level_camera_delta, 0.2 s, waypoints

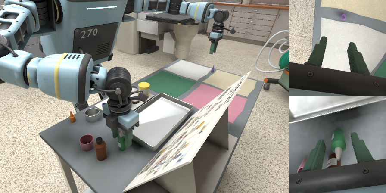R -65 425 402, 0 100 1, 78 1 -63, 49. L 449 337 1084, 0 100 0, -63 0 -78, 40. Base. Camera 472, 1 54 84, 100 -3 0

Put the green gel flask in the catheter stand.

R500500500500500500498 L500500500
